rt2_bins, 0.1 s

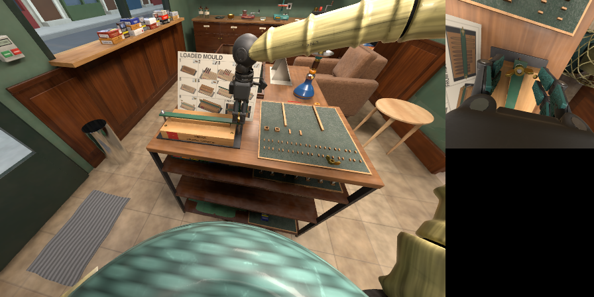R 660 6 123, 1 0 -100, -100 10 -1, 68. Camera 128 10 492, 66 9 -74, 13 -99 0

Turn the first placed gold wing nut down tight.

0 128 127 128 128 128 171 101
